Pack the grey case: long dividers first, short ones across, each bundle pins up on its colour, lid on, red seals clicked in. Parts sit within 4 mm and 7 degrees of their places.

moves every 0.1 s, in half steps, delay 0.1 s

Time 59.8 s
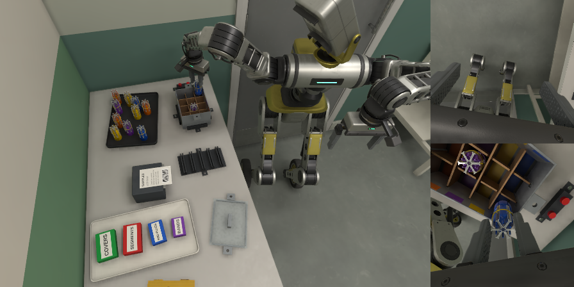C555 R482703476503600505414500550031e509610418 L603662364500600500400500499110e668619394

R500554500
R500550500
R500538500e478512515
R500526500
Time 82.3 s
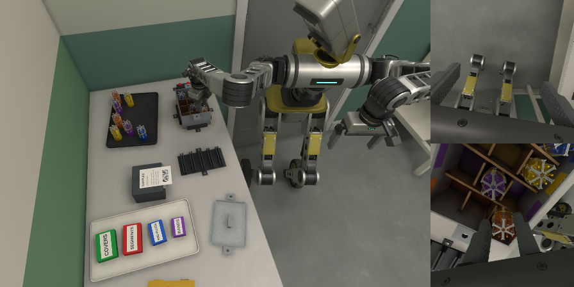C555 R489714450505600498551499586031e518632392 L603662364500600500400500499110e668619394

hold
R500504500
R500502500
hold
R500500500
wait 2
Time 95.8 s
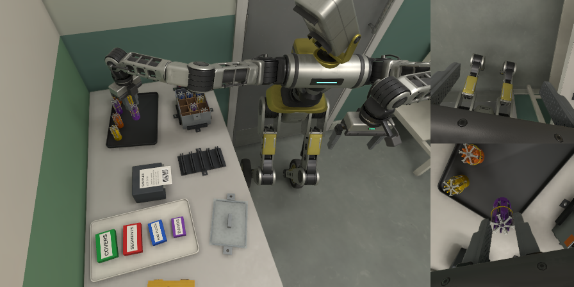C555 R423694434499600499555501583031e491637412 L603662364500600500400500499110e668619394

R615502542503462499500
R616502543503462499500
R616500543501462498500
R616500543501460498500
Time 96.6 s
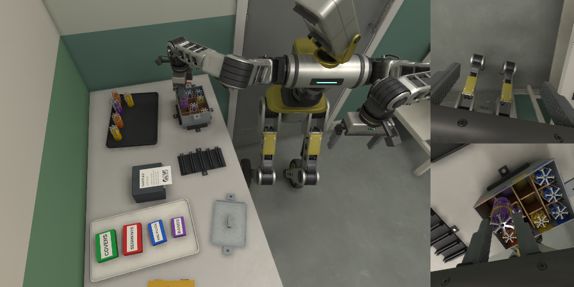C555 R472694452499600499502501600031e518620399 L603662364500600500400500499110e668619394

R566502525501476498500
R542502515501484498500
R523500509501492498500
hold
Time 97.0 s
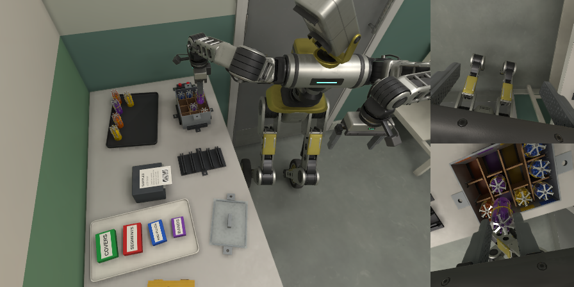C555 R487694458500600499484501599031e524615400 L603662365500600500400500499110e668619394

hold
hold
R499514502503500499500
R499530502
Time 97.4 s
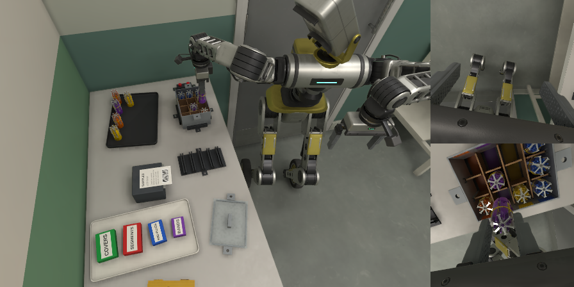C555 R488694458500600499483501599031e524615400 L603662365500600500400500499110e668619394

R499544502
R499552502
R500558500
R500560500
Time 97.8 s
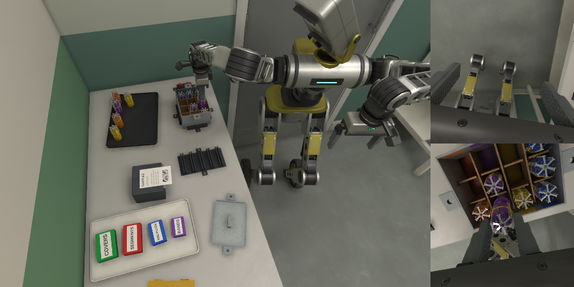C555 R488703458501600500483500599031e520617401 L603662365500600500400500499110e668619394

R502548501
R502532501
R501514498
hold
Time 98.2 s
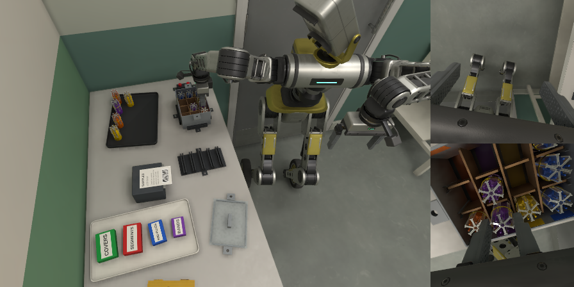C555 R488713458500600500483500599031e514618404 L603662365500600500400500499110e668619394

hold
hold
R499500502500500500510
R499500502500500500503
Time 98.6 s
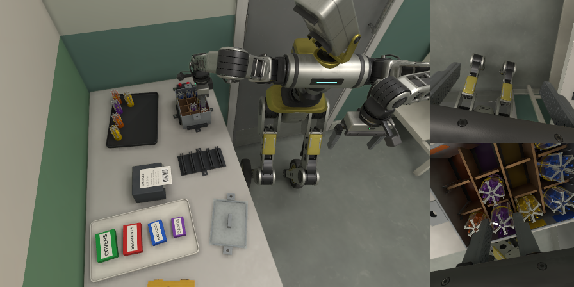C555 R488714458500600500483500599031e514618404 L603662364500600500400500499110e668619394

R500490500
R500470500
R500460500
R500460500
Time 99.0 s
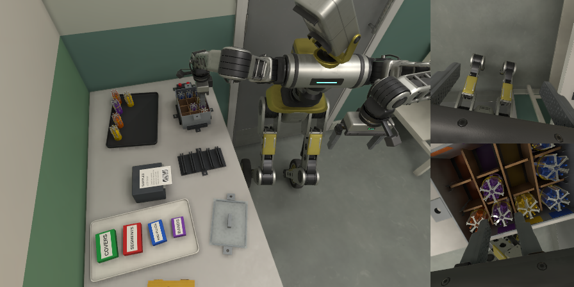C555 R488709458500600500483500599034e515618403 L603662364500600500400500499110e668619394

R500472500
R498488499
hold
hold
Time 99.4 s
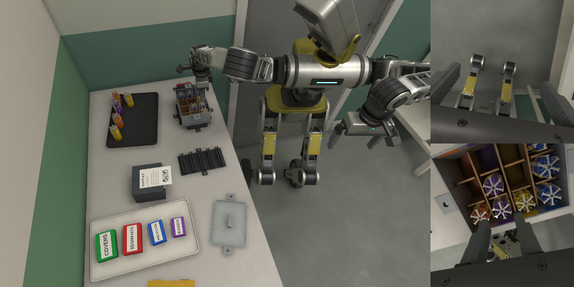C555 R488705458500600500483500599034e519617402 L603662364500600500400500499110e668619394

hold
B501500496
B504500484
B509500467
R499500502 B513499451
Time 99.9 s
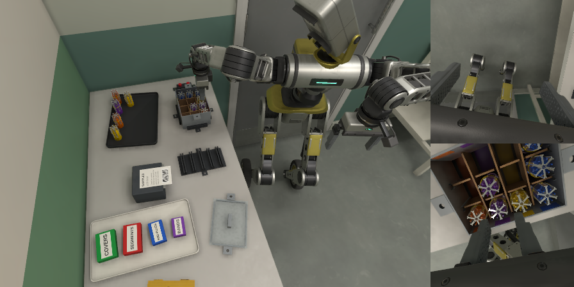C555 R488705461500600500486500599034e518617403 L600662364500600500400500502110e667619392

L496500498 B516499441
B517499435
B517499434
B516499438
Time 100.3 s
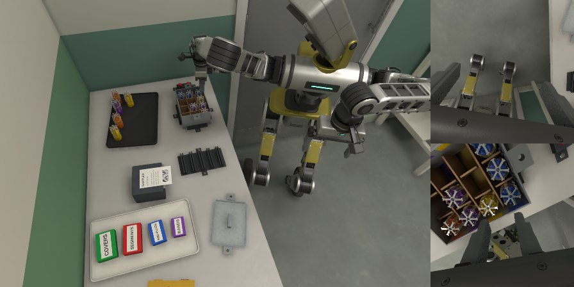C555 R488705475500600500505500600034e507617412 L581662359500600500402500520110e652619376

L499500502 B514499448
B510500462
L502500500 B506500479
B504500492
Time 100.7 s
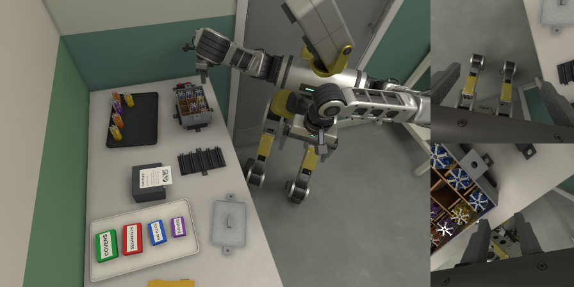C555 R491705486501600500519500598034e500617422 L565662358500600500406500534110e637619363

R500500498 L502500498 B512500494
B526500488
B541499480
B551499474
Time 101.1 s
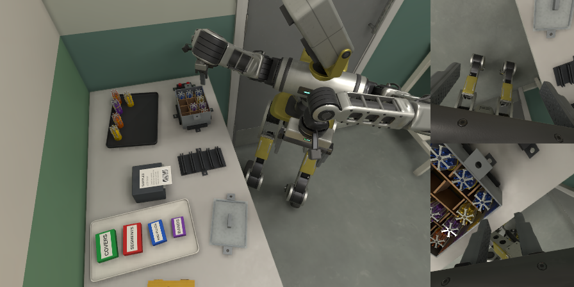C555 R489705482500600500522500598034e497617420 L560661352500600500407500537110e632619357

R500500500 B557499471
B559499471
B556498472
B548498475
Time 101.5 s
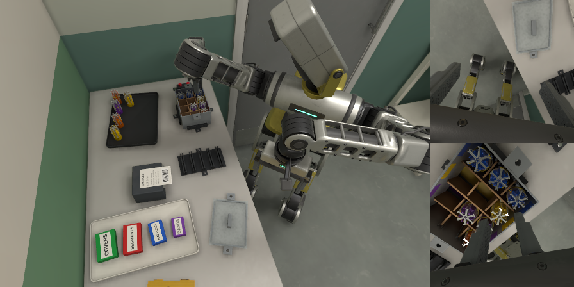C555 R483704469500600500530500595034e485617406 L542662332500600500411500545110e615619332

B537499481
R500500502500500502500 B524500488
hold
hold
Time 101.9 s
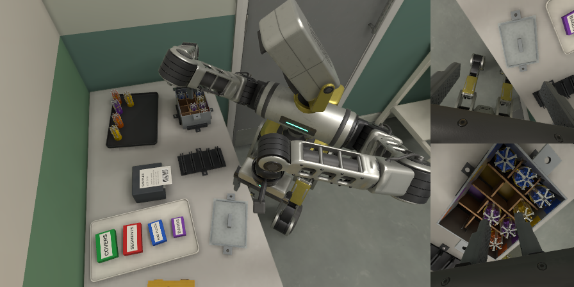C555 R478705461500600500535500594034e476617397 L530662322500600500413500549110e601619316

R502500502
hold
hold
hold
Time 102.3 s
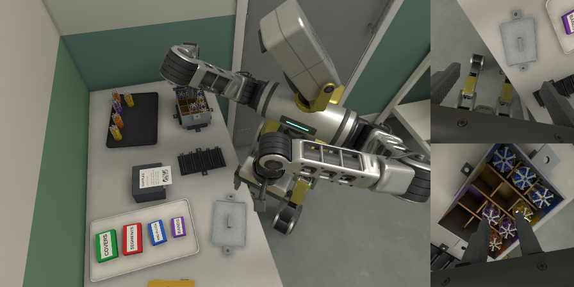C555 R478705462500600500535500594034e477617397 L531662323500600500413500549110e602619316

hold
R482498502500502500506
R458498504
R424496510500504500500
R396494514500508500500
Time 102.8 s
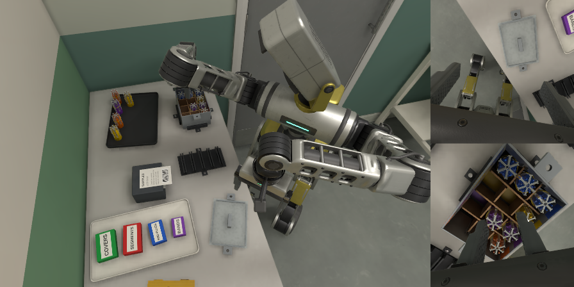C555 R474704462500600500536500593040e476618397 L531662323500600500413500549110e602619316

R378494516500510500500
R372492516500508500500
R370492516500508500500
R368492516500510502500
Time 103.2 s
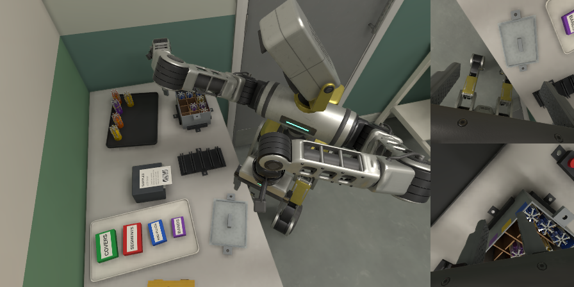C555 R449703465501600500541499591040e469624400 L531662323500600500413500549110e602619316

R368492516500510502500
R372492516500508502500
R386494514500508502500
R406494512498506502500
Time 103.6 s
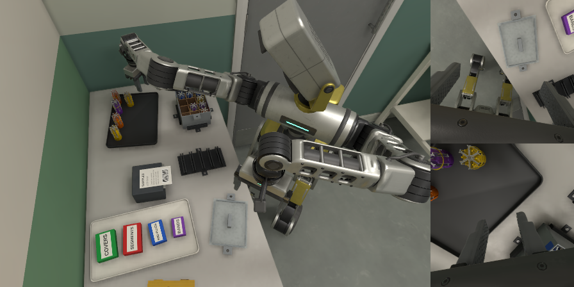C555 R420701469501600500547499588040e461632411 L531662323500600500413500549110e602619316

R434496510498504502500
R460498506
R482498502500502502500
hold
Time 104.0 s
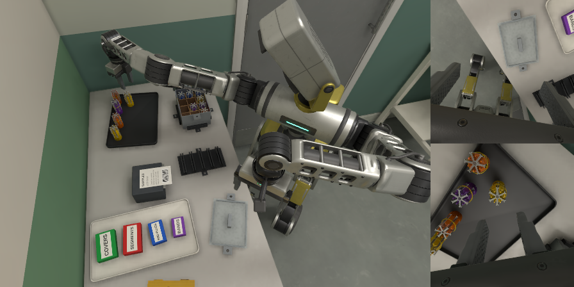C555 R405700470500600500550500586040e457638421 L531662323500600500413500549110e602619316

hold
hold
R488510506
R478522510
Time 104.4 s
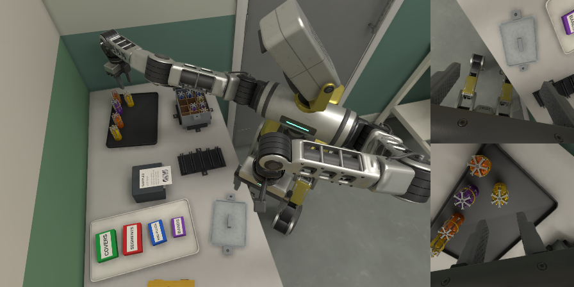C555 R405700471500600500551500586040e457638422 L531662323500600500413500549110e602619316

R482538508502498500500
R490546504502498500500
R496552502
R500552502
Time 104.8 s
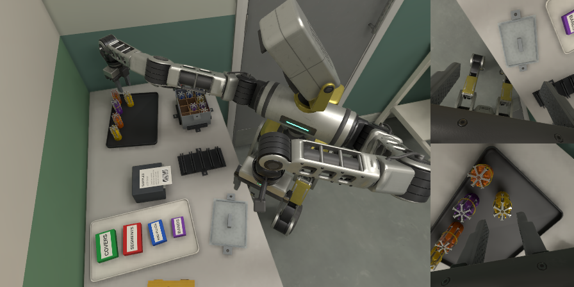C555 R401707472500600500550500587040e456643425 L531662323500600500413500549110e601619316

R502542502
R500530500
R500516498
hold
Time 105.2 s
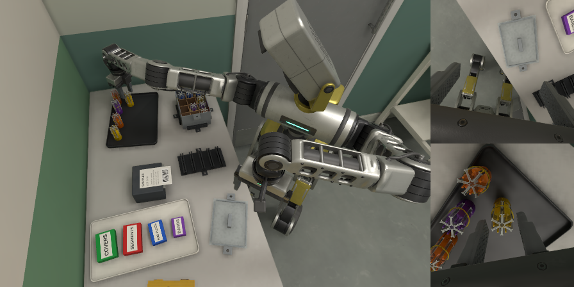C555 R401717472500600500550500587040e455647426 L531662323500600500413500549110e602619316

hold
hold
R500500500500500500488
hold
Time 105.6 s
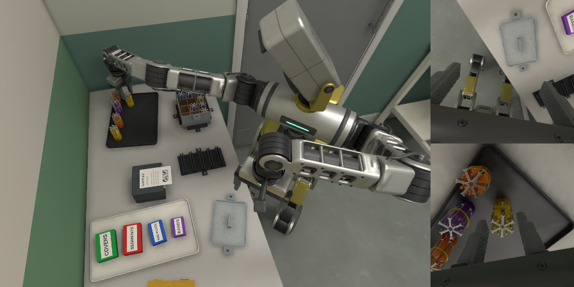C555 R401717472500600500550500587040e455647425 L531662323500600500413500549110e602619316

hold
hold
R500490500500500500496
R500474500
R500450500
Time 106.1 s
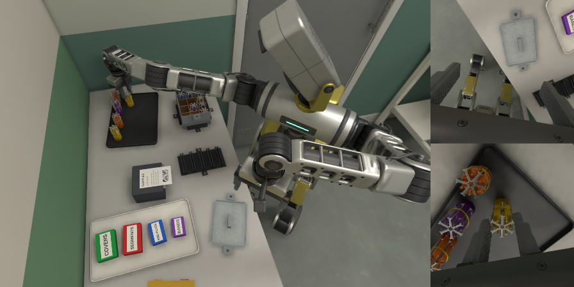C555 R401717472500600500550500587031e455647425 L531662323500600500413500549110e601619316

R500422500
R516414498
R542428496
R572452494
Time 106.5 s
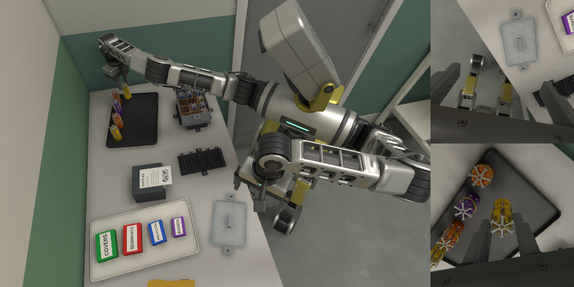C555 R402702472500600500550500587031e456641424 L531662323500600500413500549110e601619316

R600474492
R618488490
R624496488
R626500488
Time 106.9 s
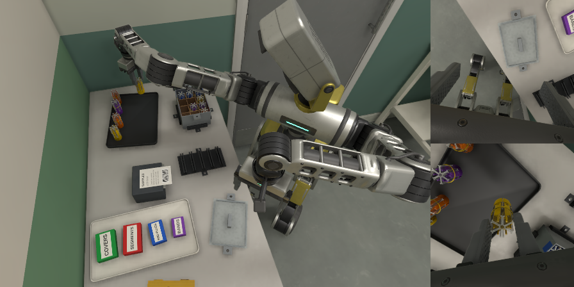C555 R422695470499600500550500587031e463630411 L531662323500600500413500549110e601619316

R626502488
R626502488
R626502490
R618502490
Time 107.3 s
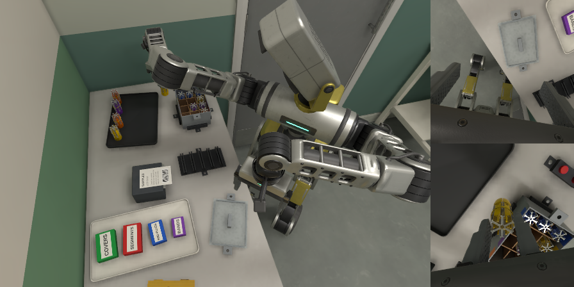C555 R450695468499600500550500587031e470623400 L531662323500600500413500549110e601619316

R602502490
R578500494
R552500496
R530500498
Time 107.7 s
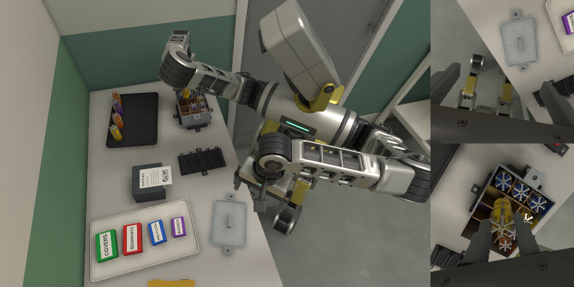C555 R472695466499600500550500587031e476618397 L531662323500600500413500549110e601619316

hold
hold
hold
hold
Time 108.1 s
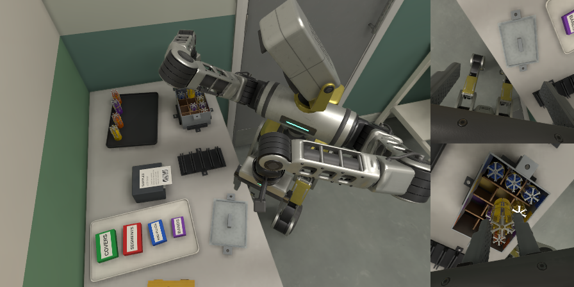C555 R476695465500600500550500587031e476618397 L531662323500600500413500549110e601619316

hold
R500500502
hold
R500500502
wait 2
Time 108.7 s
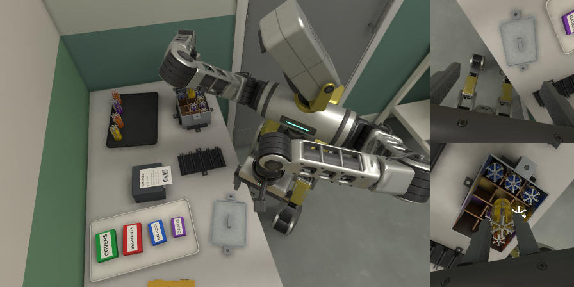C555 R476695466500600500550500587031e476618397 L531662323500600500413500549110e601619316

R500512500498502500500
R502524500
R502536500
R500544498
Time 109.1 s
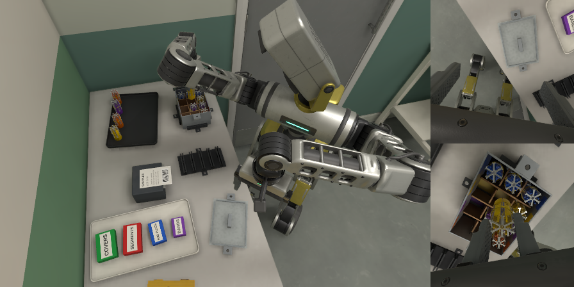C555 R476698466500600499551500586031e475618398 L531662323500600500413500549110e602619316

R500552500
R500554500
R500554500
R500550500
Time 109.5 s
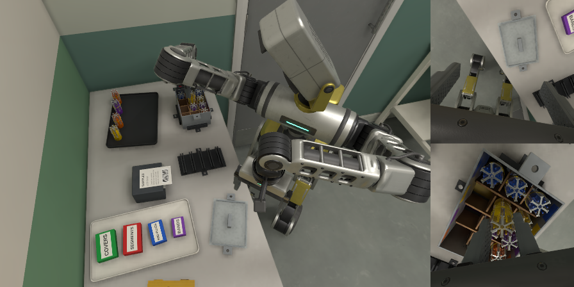C555 R476710466500600499551501586031e472620402 L531662323500600500413500549110e602619316

R500540500
R500526500
R500512500
hold
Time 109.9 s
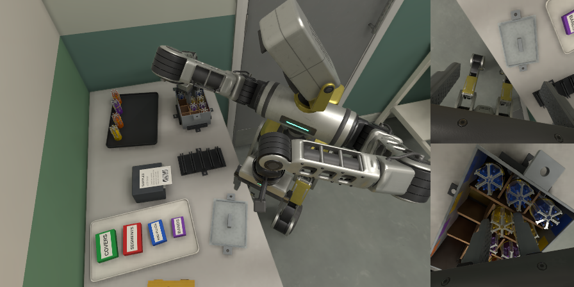C555 R476717466500600499551501586031e469621407 L531662323500600500413500549110e602619316

hold
R500502500500500498510
R500502500500500498504
R500490500500500500500
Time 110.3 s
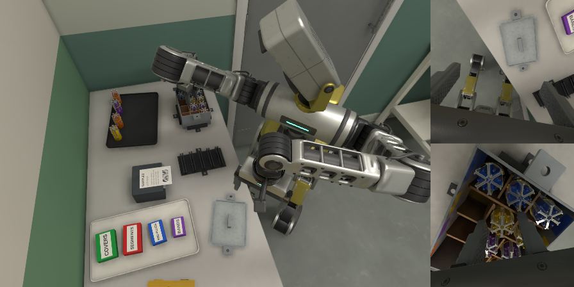C555 R476718466501600499551500586041e469621407 L531662323500600500413500549110e602619316

R500472500
R490460494
R472456486
R444464470
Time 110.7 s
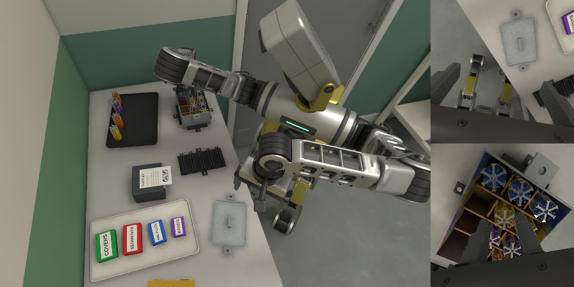C555 R474711465500600500551500586035e470620404 L531662323500600500413500549110e601619316

R414480452
R396494438
R388500434
R386500436500502500500
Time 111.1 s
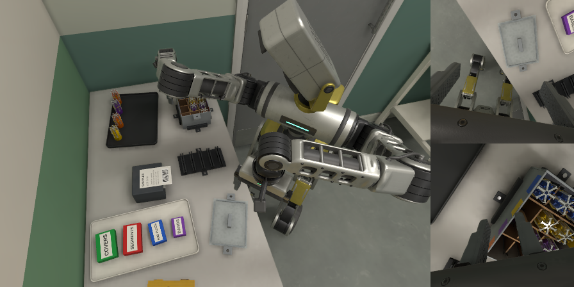C555 R455707454501600500551500586035e474623392 L531662323500600500413500549110e601619316

R388500436
R388502434
R386502436
R386500438
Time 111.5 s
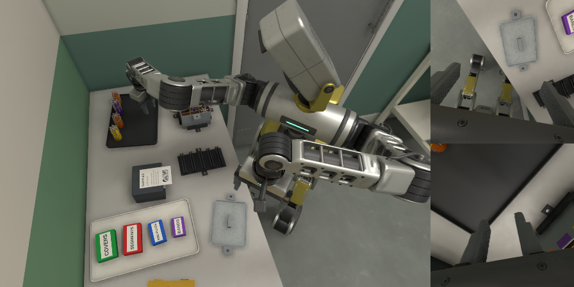C555 R430708439501600500551499586035e474631386 L531662323500600500413500549110e602619316

R386500436
R394500442500502502500
R410500450
R432500462
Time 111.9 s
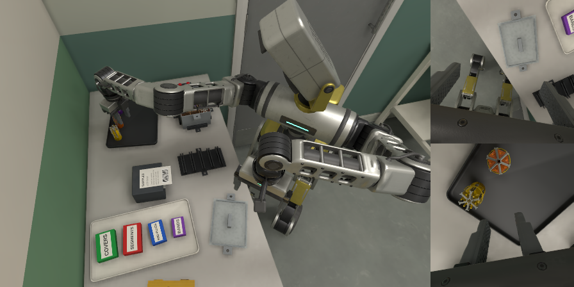C555 R407707426501600501552499585035e468639388 L531662323500600500413500549110e602619316

R454500476
R474500490
R490500498
hold
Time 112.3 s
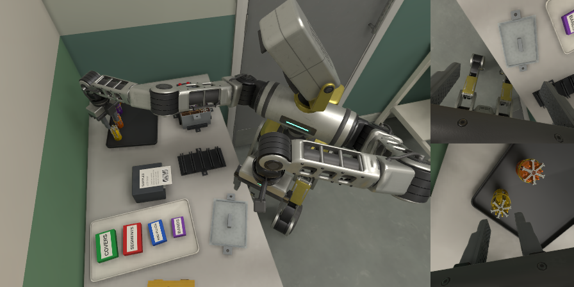C555 R399708421501600501552499585035e464643392 L531662323500600500413500549110e602619316

hold
R498510502498502500505
R498520502498504502500
R500532502500504502500
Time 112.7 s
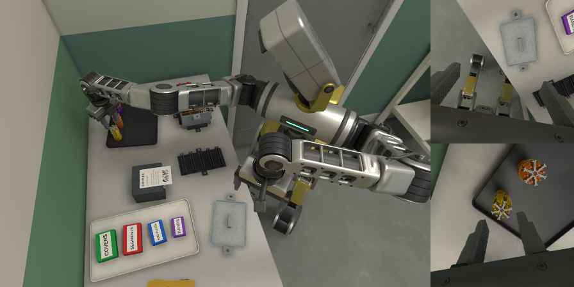C555 R398709421500600500553500585040e464644393 L531662323500600500413500549110e601619316

R500538498
R500532500500502500500
R500522502
R500510500
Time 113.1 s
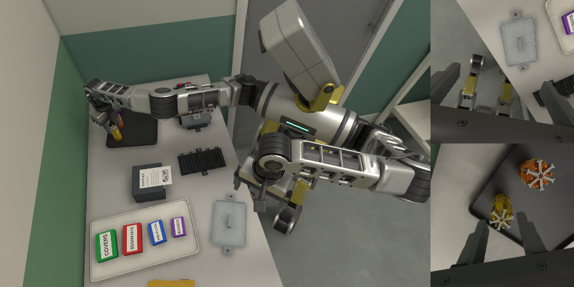C555 R398716422500600500555500584040e463647392 L531662323500600500413500549110e601619316

hold
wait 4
R500500498
hold
hold
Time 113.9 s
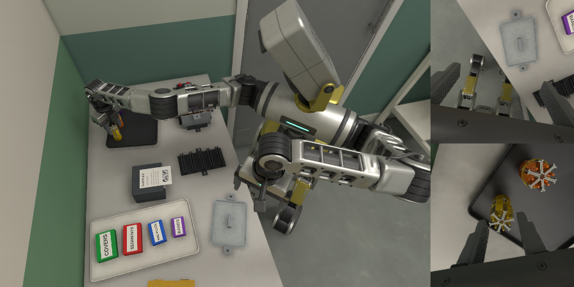C555 R398717421500600500555500584040e463648392 L531662323500600500413500549110e601619316

hold
R500500500500500500488
hold
hold
hold
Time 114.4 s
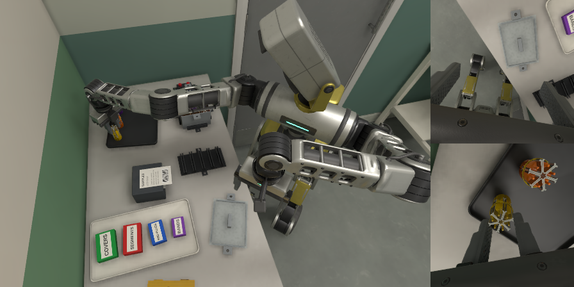C555 R398717421500600500555500584031e463648392 L531662323500600500413500549110e601619316

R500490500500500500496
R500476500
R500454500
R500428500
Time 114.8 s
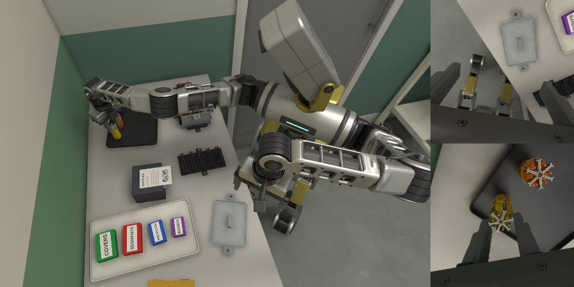C555 R398713421500600500555500584031e463646392 L531662323500600500413500549110e601619316

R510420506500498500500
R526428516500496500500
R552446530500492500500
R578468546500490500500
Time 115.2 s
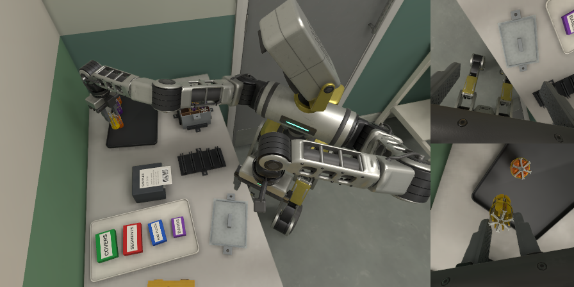C555 R402697424499600500553501585031e466638392 L531662323500600500413500549110e601619316

R594484558500488498500
R600494562500486498500e534456488
R602500562502486498500e532458494
R604502562502488498500
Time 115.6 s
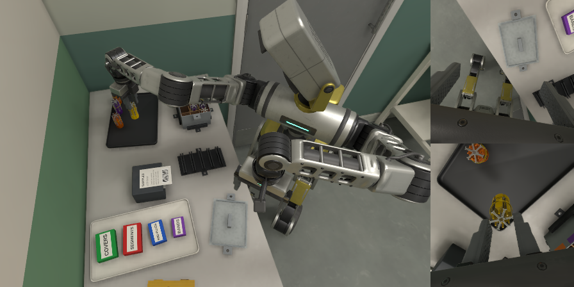C555 R423694436499600499544501590031e474628388 L531662323500600500413500549110e601619316

R602500562502488498500
R602500562500486500500
R602500562500486500500
R600500560502488498500
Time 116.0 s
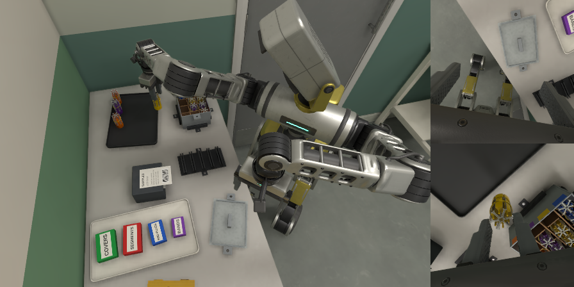C555 R445694450499600499536501593031e479620389 L531662323500600500413500549110e601619316

R590502554502488498500
R576502546502490498500
R556500536502492498500
R536500524
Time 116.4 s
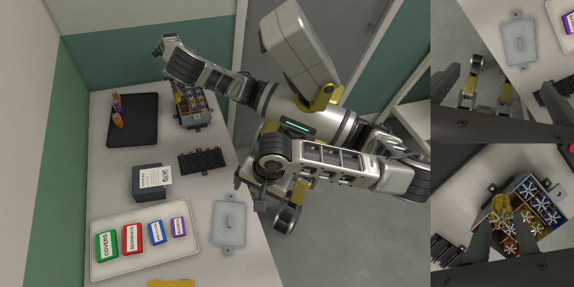C555 R464694460500600500528500596031e482613395 L531662323500600500413500549110e601619316

R520500512500498500500
hold
hold
hold
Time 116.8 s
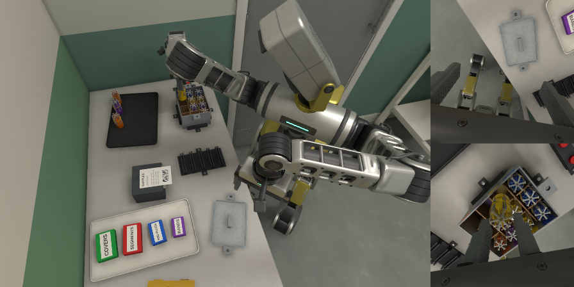C555 R467694463500600500526500596031e482611398 L531662323500600500413500549110e601619316

hold
R500514500
R500532500
R500548498
R500558500
